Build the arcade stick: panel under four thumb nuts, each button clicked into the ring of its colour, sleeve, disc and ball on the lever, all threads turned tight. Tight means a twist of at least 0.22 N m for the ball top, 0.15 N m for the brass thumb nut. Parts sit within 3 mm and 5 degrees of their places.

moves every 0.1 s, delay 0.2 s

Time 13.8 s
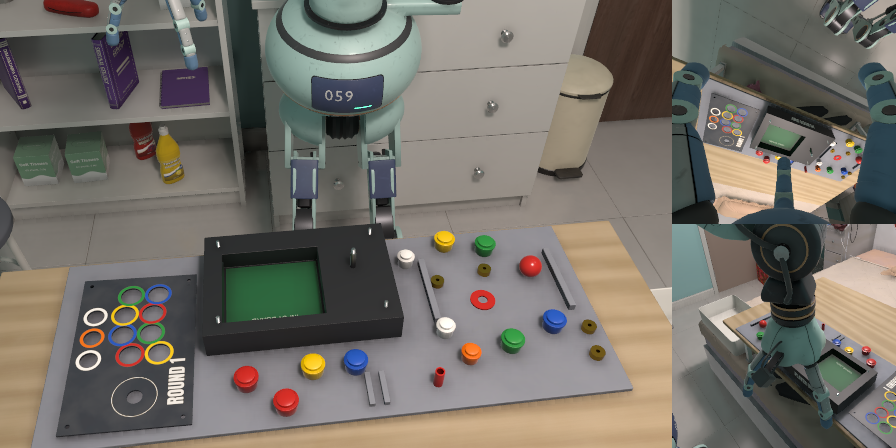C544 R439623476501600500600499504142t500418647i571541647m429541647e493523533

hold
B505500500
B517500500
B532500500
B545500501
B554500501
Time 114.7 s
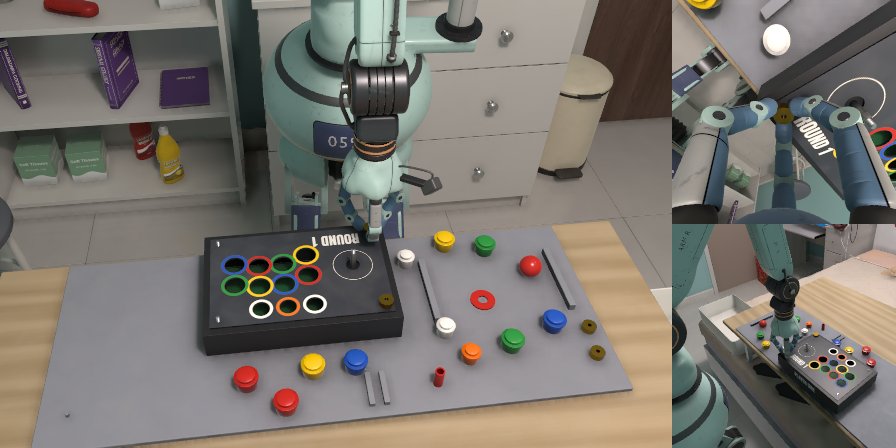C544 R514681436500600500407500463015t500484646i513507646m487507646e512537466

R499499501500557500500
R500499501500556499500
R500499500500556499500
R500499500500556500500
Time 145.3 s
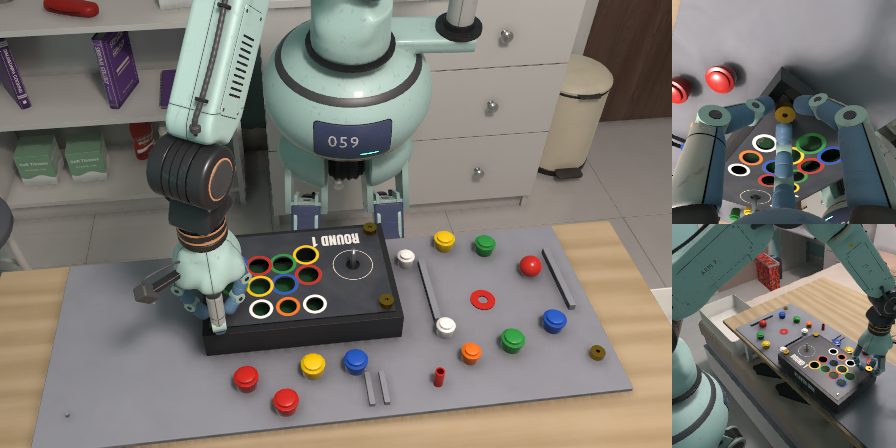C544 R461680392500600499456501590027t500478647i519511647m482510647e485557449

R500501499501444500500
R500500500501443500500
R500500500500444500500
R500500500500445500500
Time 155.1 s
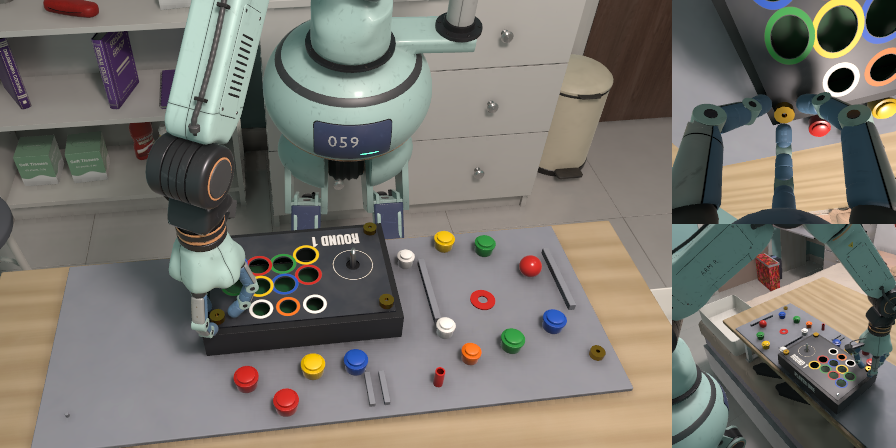C544 R461680392500600500588500452029t500477646i520511647m480511647e485557449

R500500500500444501500
R500500500500443501500
R500500500500444500500
R500500500500449500500
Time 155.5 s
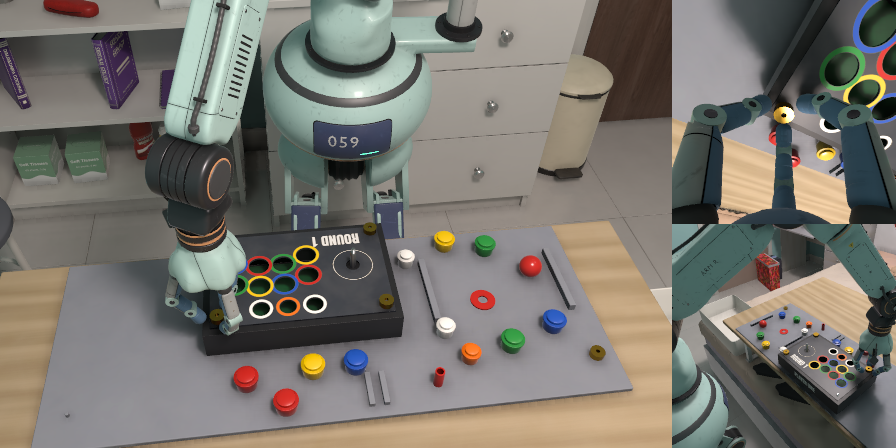C544 R460680392500600500594500533029t500477646i520511647m480511647e485557449

R500500500500468500500
R500500500500488500500
hold
hold
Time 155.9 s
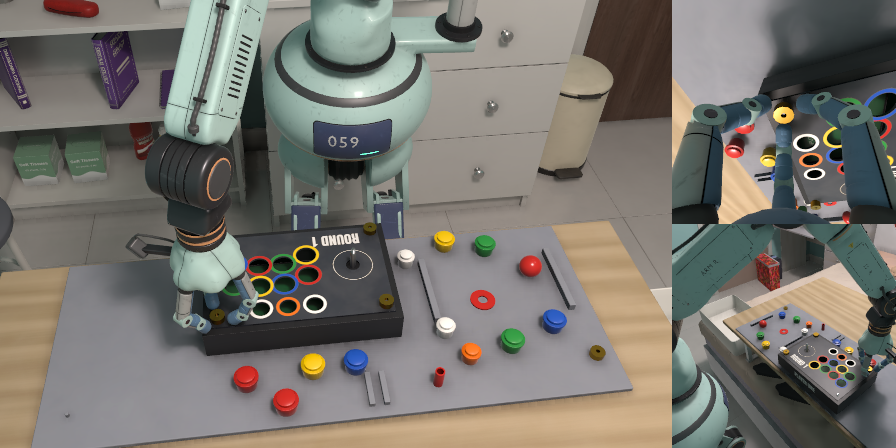C544 R460680392500600500560500580029t500477646i520511647m480511647e485557449

hold
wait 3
R500501500
hold
hold
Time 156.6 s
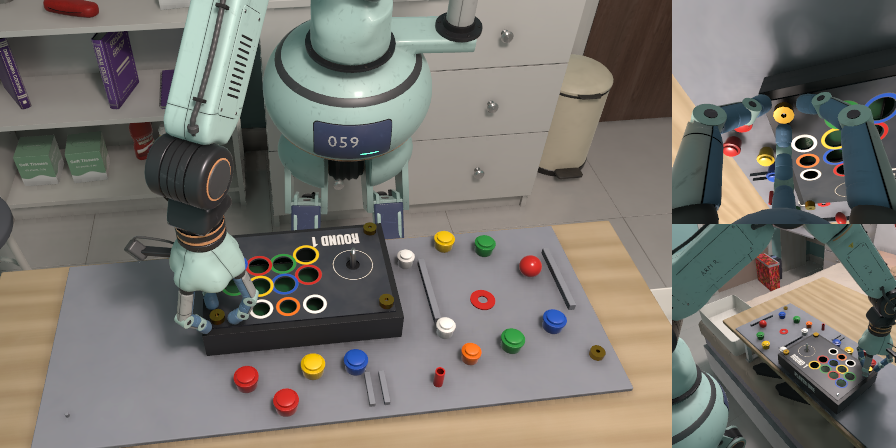C544 R460681392500600500559500581029t500477646i520511647m480511647e484557449

hold
Rt500505500i495498500m505497500
hold
Rt500505500i495497500m505497500
Rt500505500i495497500m505497500
Rt500505500i495497500m505497500
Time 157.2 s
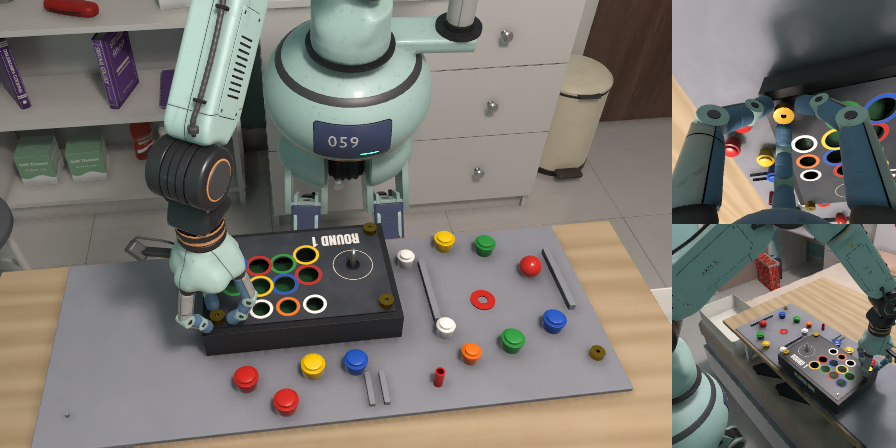C544 R460681392500600500559500580021t500482646i516510647m484509647e484557449

Rt500501500i498499499m502499499
Rt500504497i493496495m508496495
Rt500509495i488492492m513493492
Rt500512494i485491491m516491490
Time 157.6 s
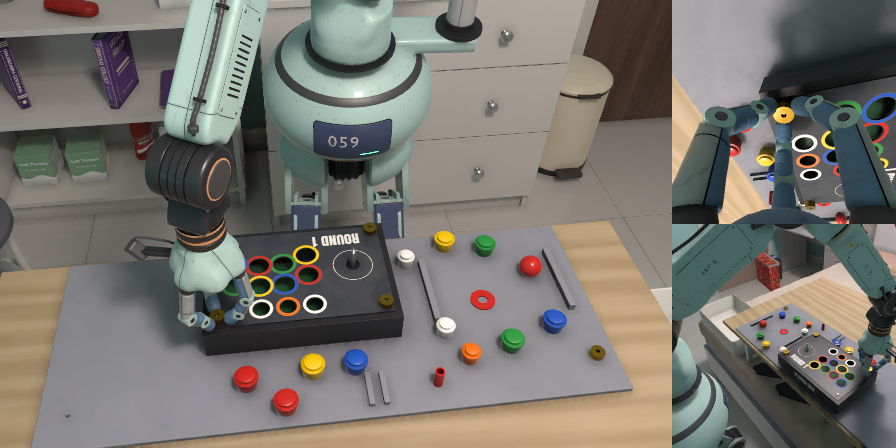C544 R460681392500600500559500580017t500483647i514509647m485508648e485557449

Rm515491491
R500499500500512500500
R500499500500534500500
R500499500500550500500
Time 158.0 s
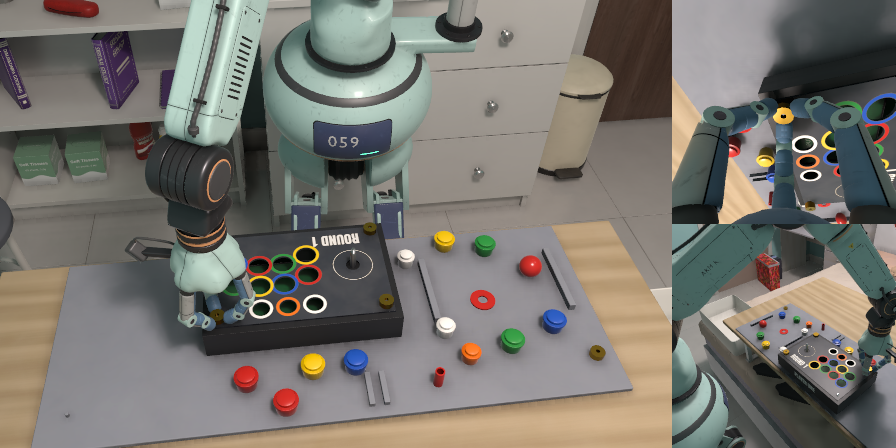C544 R460681392500600500561500579015t500484646i513508646m487508646e484557449

R500499500500555500500
R500499500500555500500
R500499500500557500500
R499499500500557499500
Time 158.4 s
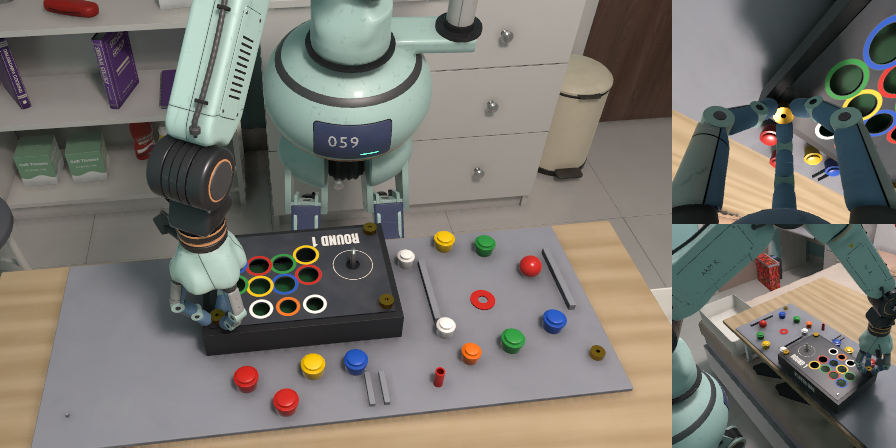C544 R461681392500600500600500509015t500484646i513508646m487508646e485557449

R499499500500557499500m513490492
R500499500500557500500
R500499500500556500500
R500499500499556500500
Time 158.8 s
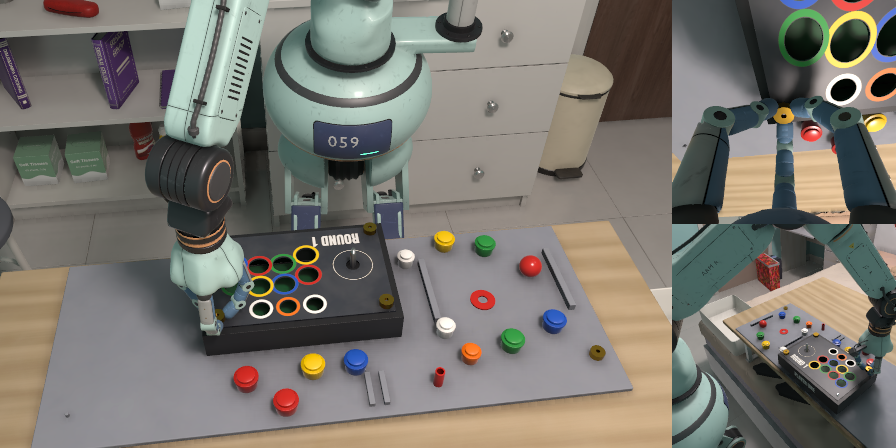C544 R461681392500600500573500432015t500485646i513508646m487508646e485557449

R500499500499557500500
R500499500500556499500
R500499500500555499500
R500499500500557500500
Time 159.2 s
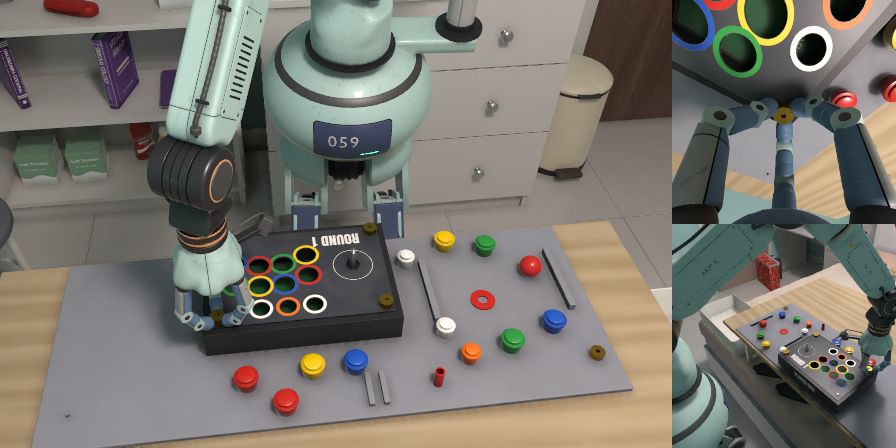C544 R460681392500600500499500400015t500484646i513508646m487508646e485557449

R500499500500557500500
R500499500499557500500m513489492
R500499501499555500500
R500499500499556499500
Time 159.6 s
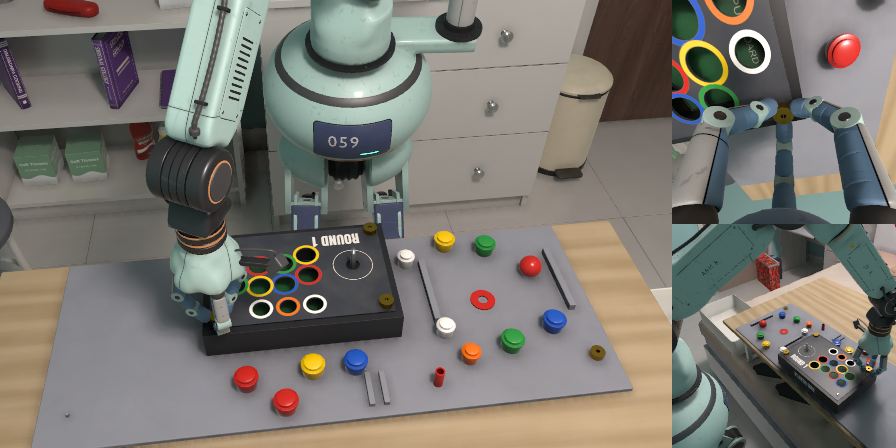C544 R460681392500600500432500427015t500484646i513508646m487508646e485558449

R500499500500556499500
R500499500500556500500
R500499500500555500500
R500499500499556500500
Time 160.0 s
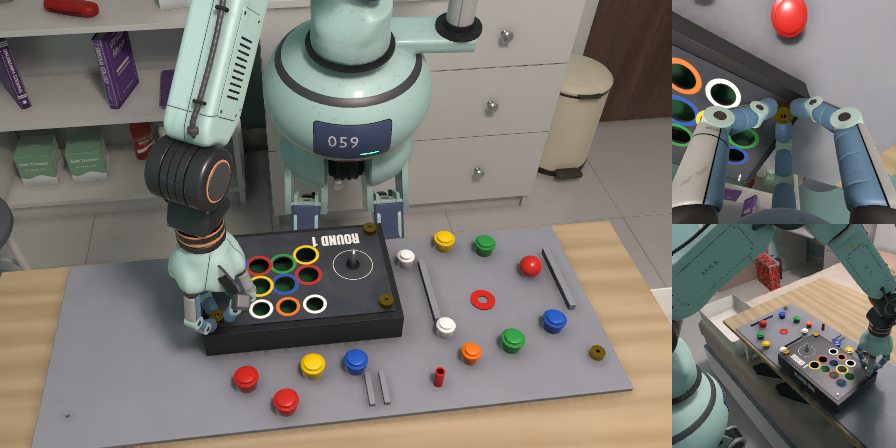C544 R460681392500600500401500512015t500484646i513508646m487507646e485557449

R500499500499557500500
R501499500500556500500t500512494i487491493
R500499500500557499500
R500499500499557500500
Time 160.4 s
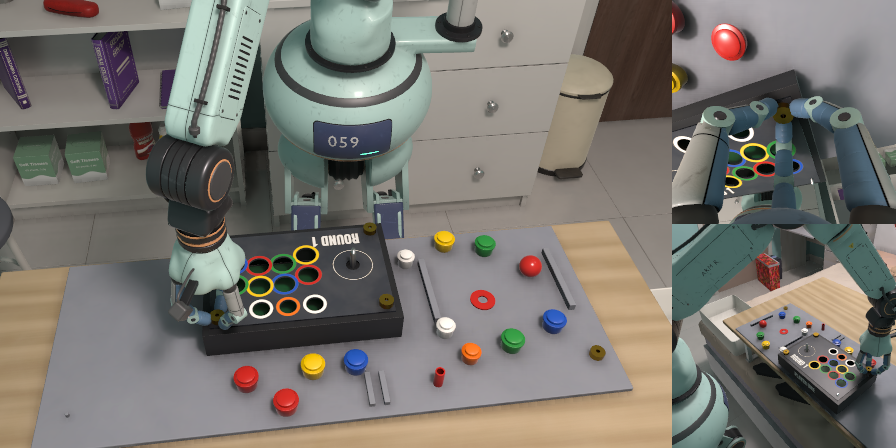C544 R460681392500600500441500581015t500484646i513508646m487508646e485557449

R500499500500556500500
R500499499500543500500
R500499499500521500500
hold
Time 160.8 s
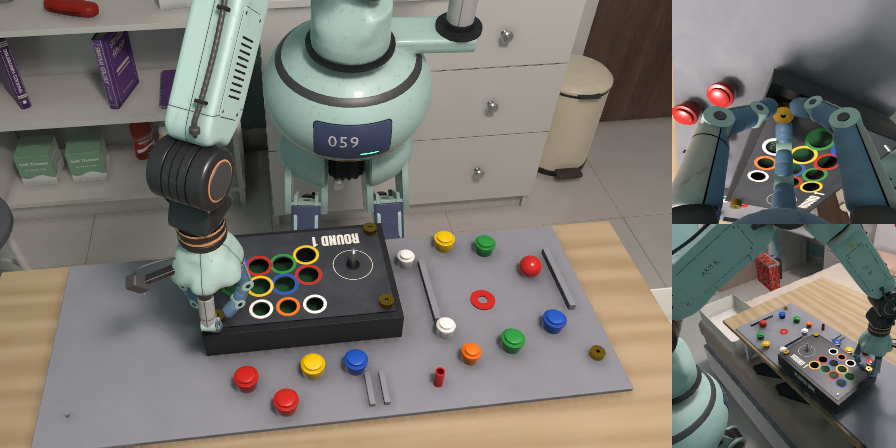C544 R460681392500600500515500599015t500484646i513508647m487508646e485557449

hold
R500499500500500500500t500509496i490493494m510491494
R500499500500496500500t500503498i496498498m503497498
R500499500500476500500t500499500i501501500m499501500
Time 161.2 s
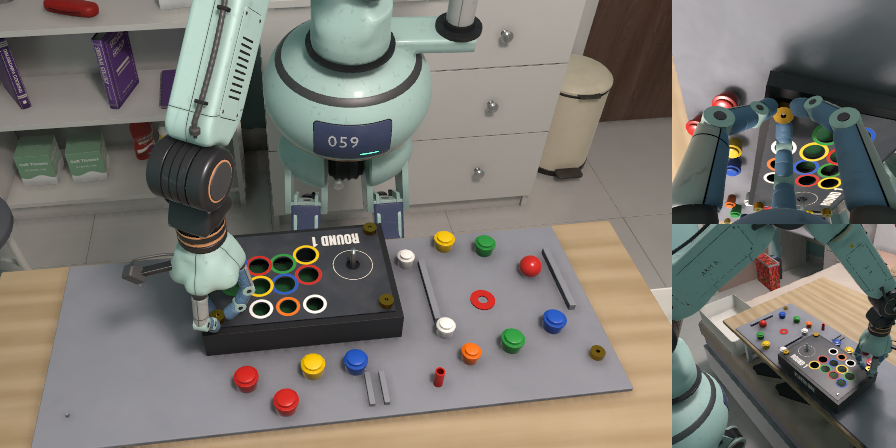C544 R460681392500600500519500598015t500484646i513508647m487508646e485557449

R500499500500454500500t500497500i503501500m497502500
R500499500500443500500t500495500i505502500m496503500
R500500500500441500500t500494500i506502500m495504500
R500501500500442500500t500496500i504502500m496502500
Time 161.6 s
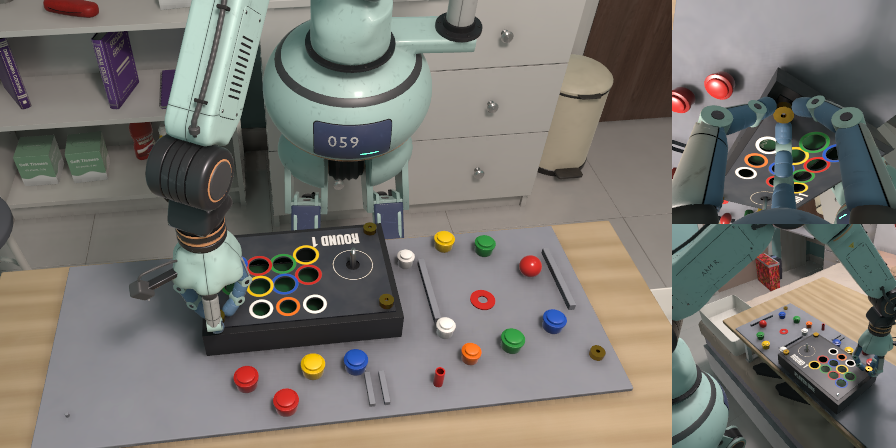C544 R460680392500600500464500593021t500481646i516509647m484509647e485557449

R500501500500442500500m498501500
R500500500500442500500
R500500500500442501500
R500500500500442501500
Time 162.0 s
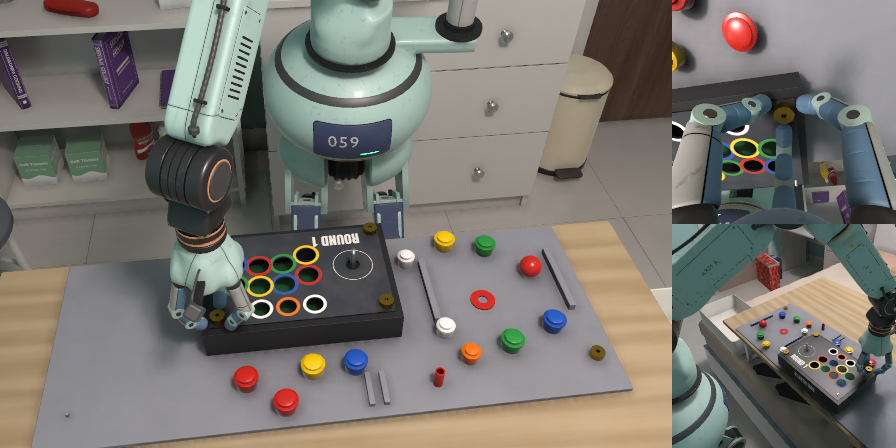C544 R460681392500600500405500532029t500477646i519511647m480511647e485557449

R500500500500442500500
R500500500501443500500
R500500500501441500500
R500500500500441500500
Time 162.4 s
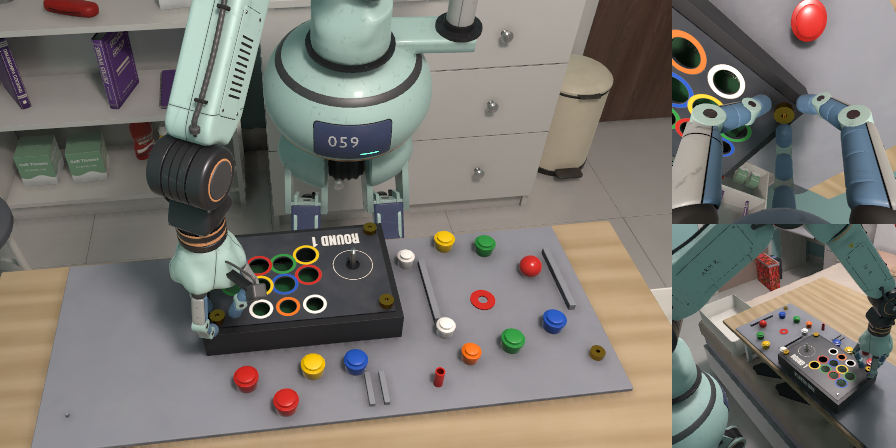C544 R460681392500600500414500449029t500477646i520511647m480511647e485557449

R500500500500442500500
R500500500500442501500
R500500500500441501500
R500500500500440500500
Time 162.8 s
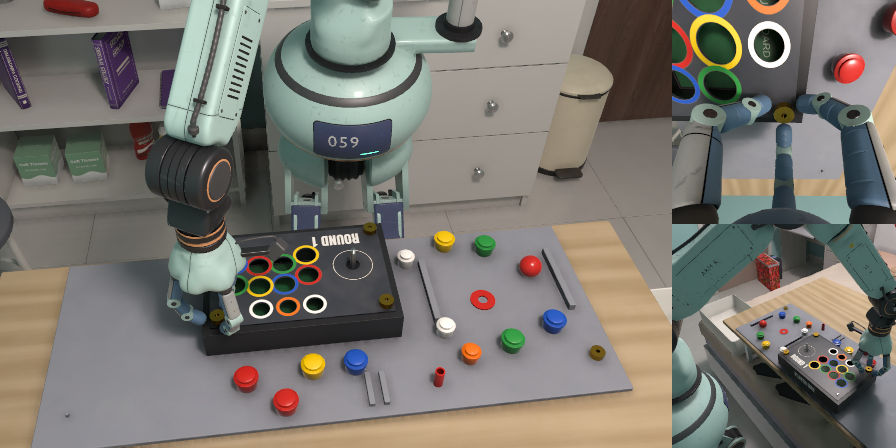C544 R460681392500600500483500401029t500477646i520511647m480511647e485557449

R500500500500443500500
R500500500500442501500
R500499500500442501500
R500500500501441501500
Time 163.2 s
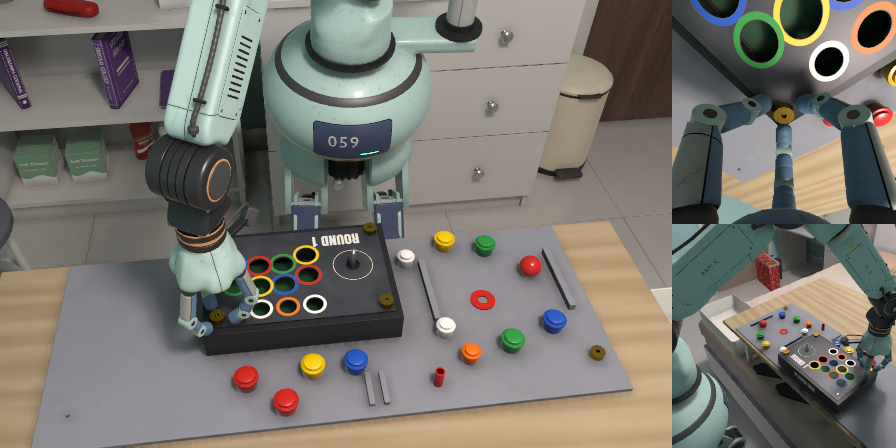C544 R460681392500600499565499424029t500477646i519511647m480511647e485557449

R500500500501441501500
R500500500500442500500
R500500500500443500500
R500500500500442501500
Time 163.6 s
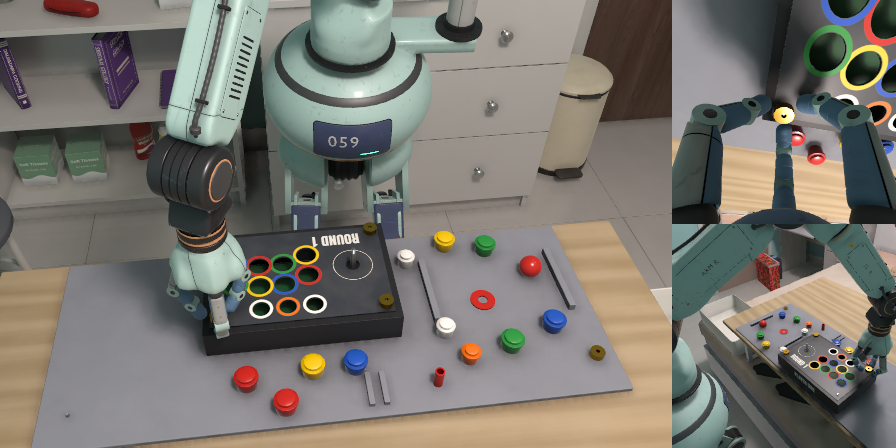C544 R460681392500600500600500501029t500477646i519511647m480511647e485557449

R500500500500445501500
R500500500500465500500
hold
hold
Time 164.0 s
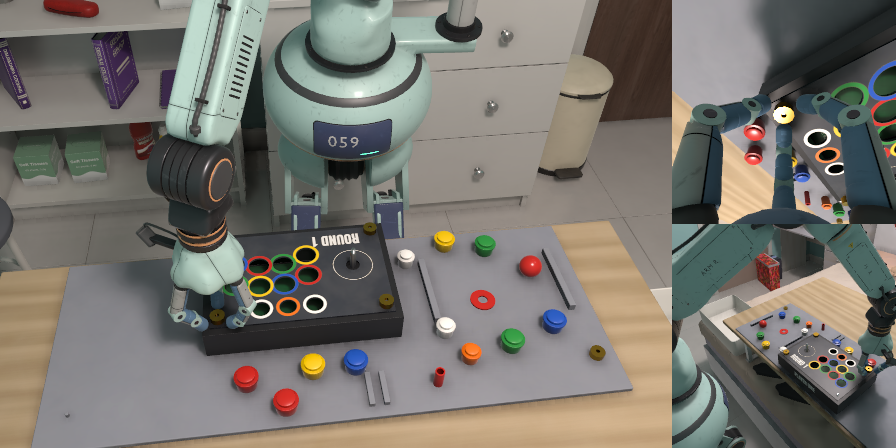C544 R460681392500600499574500567029t500477646i519511647m480511647e485557449

R500500500500500500500
hold
Rt500505500i495497500m505497500
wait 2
Rt500505500i495497500m505497500
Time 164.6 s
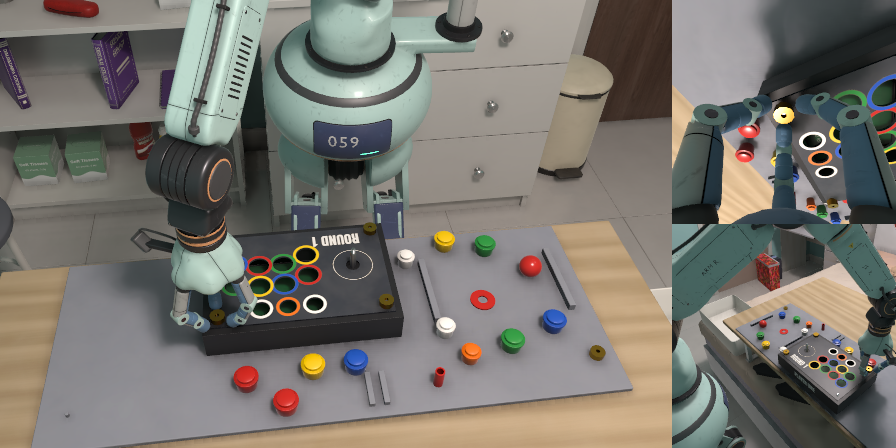C544 R460681392500600499573500568023t500481646i517510647m483510647e485557449

Ri495497500m505497500
Rt500505500i499500499m501500499
Rt500503498i494496496m506497496
Rt500508496i488493493m512493493
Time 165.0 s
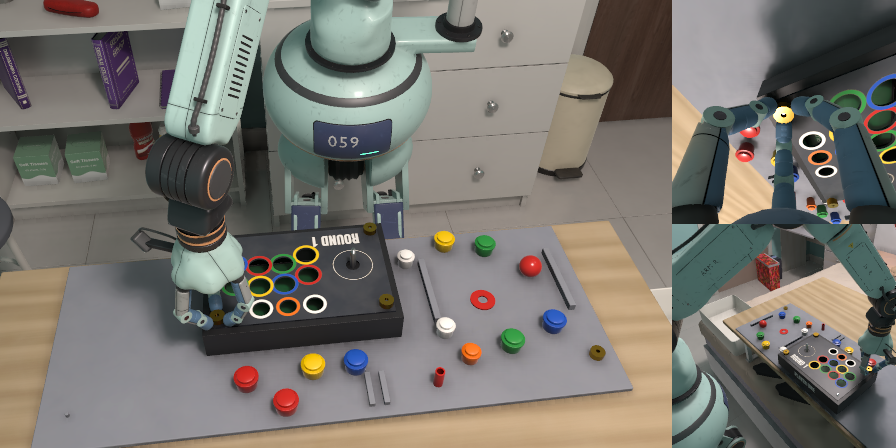C544 R460680392500600499573500568017t500484647i514508648m486508648e485557449

R500500500500504500500t500511494i484490491m516490491
R500499500500525500500
R500499499500547500500
R499500499500558500500i485492492
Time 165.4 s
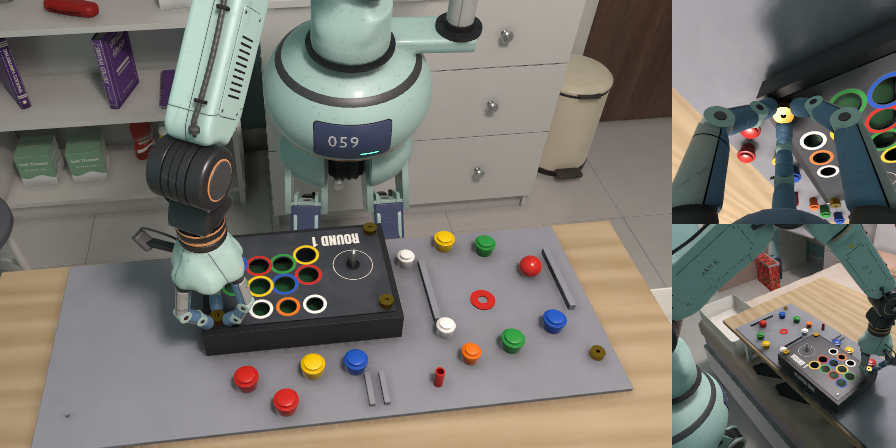C544 R461681392500600500583500556015t500484646i513508646m487508646e485557449

R499500500500559500500m513490492
R499499500500561499500
R500499500499560499500
R500499500499561500500
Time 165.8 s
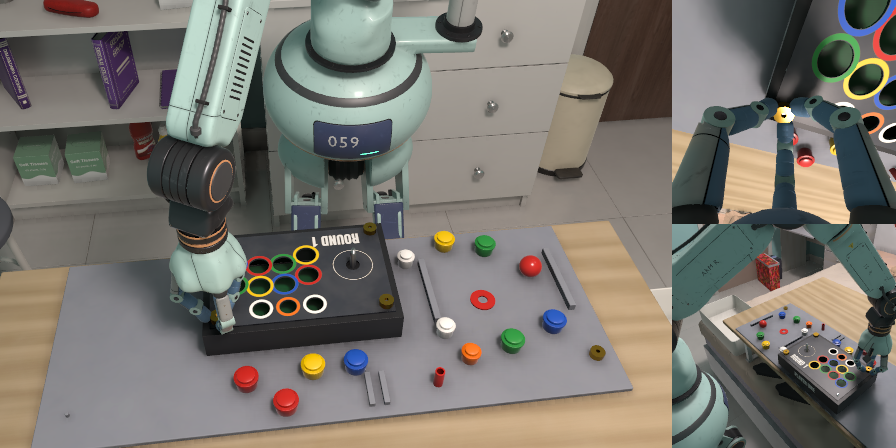C544 R461681392500600500596500473015t500485646i513508646m488508646e485557449

R500499500500560500500
R499500500500559499500
R499499500500560499500
R500499500500560500500
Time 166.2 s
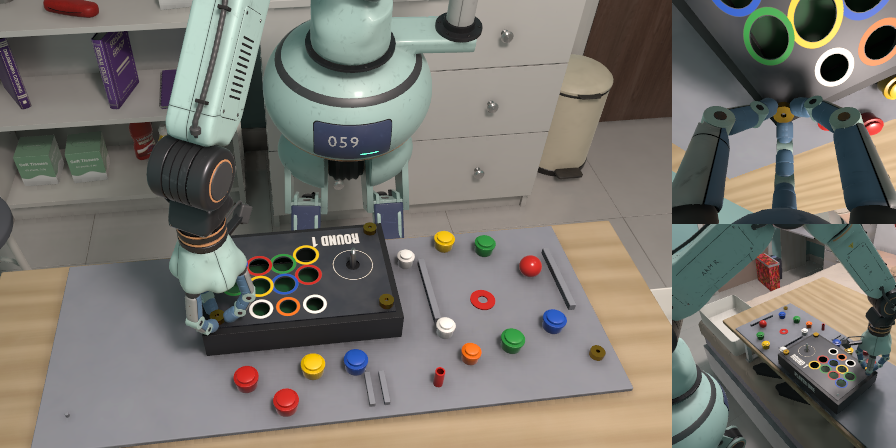C544 R460681392500600500539500408015t500484646i513508646m488508646e485557449

R500500500500559500500
R500499501499551500500
R500499501499542500500
R500499500500536499500t500511494m512489492
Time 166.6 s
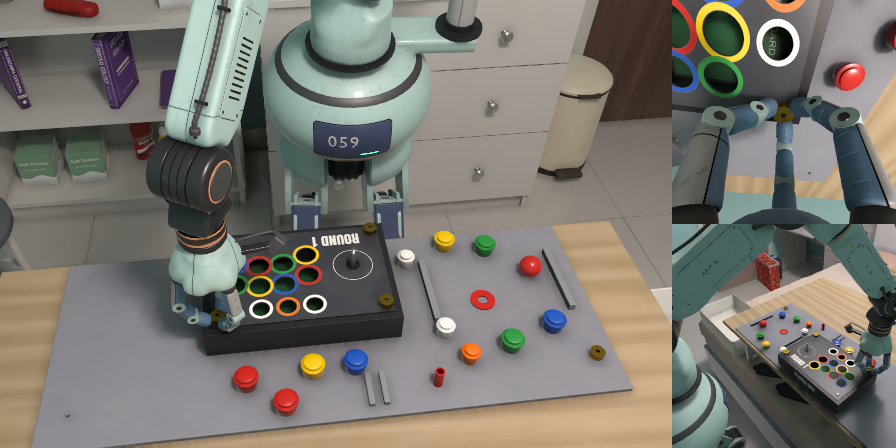C544 R460681392500600500465500406015t500484646i513507646m488508646e485557449

R500499500500535499500
R500499500500534500500
R500499501500535500500
R500499501500536500500
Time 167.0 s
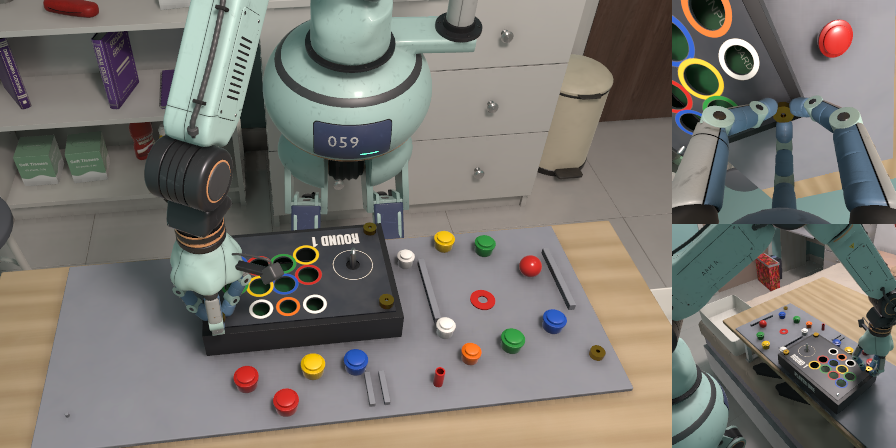C544 R460681392500600500422500438015t500484646i513507647m487508646e484557449

R500499500500532500500
R501499500500520500500
hold
Ri484494491m511487492
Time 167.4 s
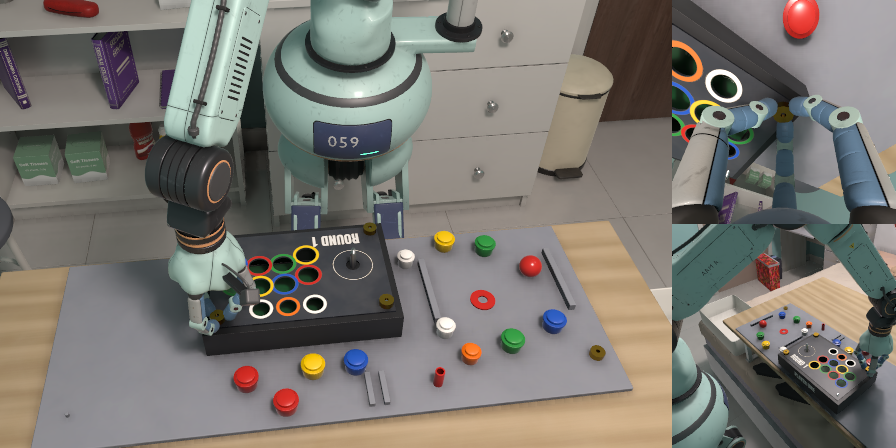C544 R460681392500600500401500483015t500484646i514506647m488509646e485557449

hold
R500499500500503500500
R500499500500512500500
R500499500499522500500
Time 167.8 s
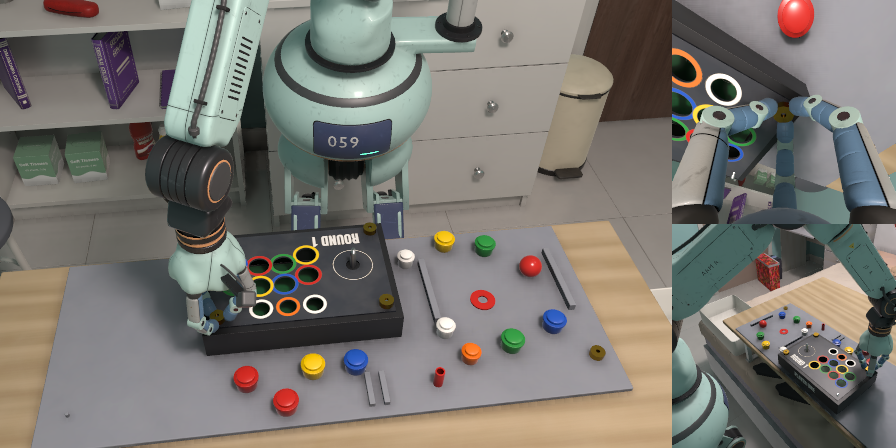C544 R460681392500600500401500485015t500484646i514506646m488509646e485557449

R501499500499527500500i484495491m510486492
R501499500500527500500
R500499499500517500500
R500499499i482496491
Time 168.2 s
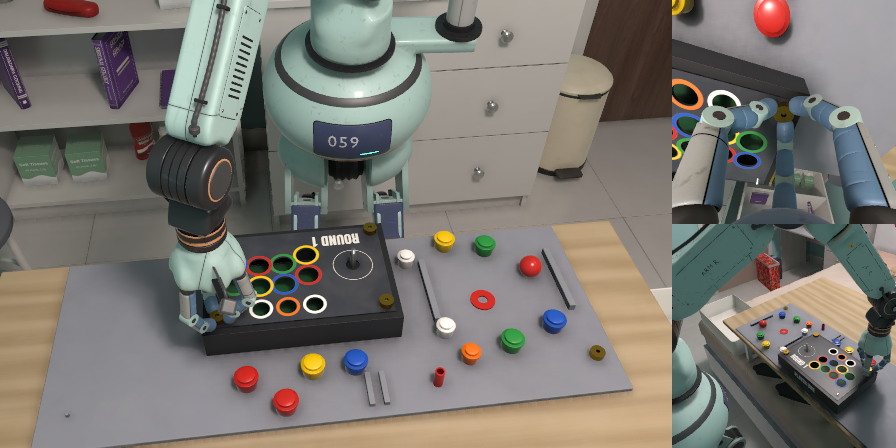C544 R460681392500600500402500521015t500484646i514506646m488509646e485557449

hold
hold
R500499499500512500500i482498492m510485492
R500499499500524500500
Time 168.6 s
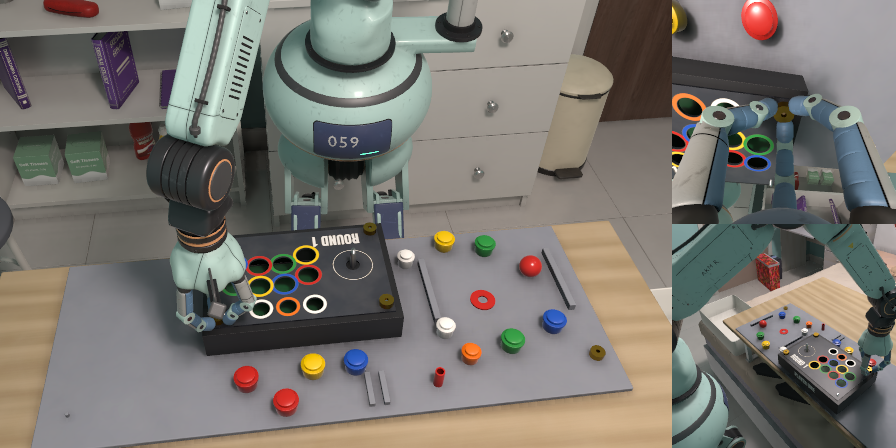C544 R460681392500600500403500525015t500484646i514506646m487508646e485557449

R499499499500528500500i481498491m511489492
R499499500499526500500
R499499500500517500500
hold
